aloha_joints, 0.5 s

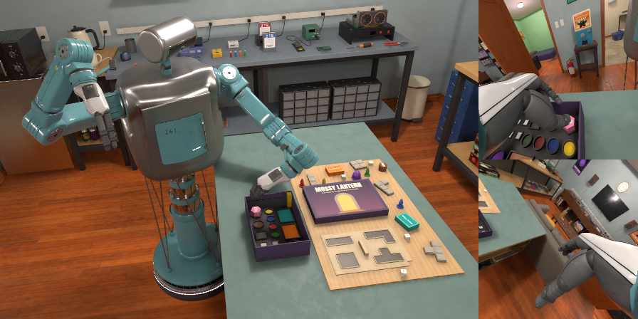R joints 114 45 -50 92 76 -115 38, 489 -287 474, 0 0 -100, 100 0 0, 96, tips 15 -12 123, 21 106 124, 4 106 125. L joints 54 23 -26 69 88 -99 -44, 492 148 96, -39 -23 -89, -22 96 -16, 15, tips 16 -26 124, 16 -68 125, 6 -44 73. Torso joints 307. Base. Camera 1437 -329 958, -76 33 -56, 44 90 -6
[0.944, 0.404, -0.455, 1.209, 1.544, -1.728, -0.766, 0.16, 0.016, -0.026, 0.124, 0.016, -0.068, 0.125, 0.006, -0.044, 0.073, 1.992, 0.791, -0.877, 1.604, 1.319, -2.004, 0.671, 1.00, 0.015, -0.012, 0.123, 0.021, 0.106, 0.124, 0.004, 0.106, 0.125, 0.307, 0.000, 0.000, 0.000]

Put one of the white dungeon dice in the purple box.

[0.758, 0.587, -0.297, 1.490, 1.525, -1.577, -0.486, 0.16, 0.015, -0.025, 0.125, 0.015, -0.069, 0.125, 0.006, -0.043, 0.075, 1.992, 0.791, -0.877, 1.604, 1.319, -2.005, 0.671, 1.00, 0.015, -0.012, 0.123, 0.021, 0.106, 0.124, 0.004, 0.106, 0.125, 0.307, 0.000, 0.000, 0.000]
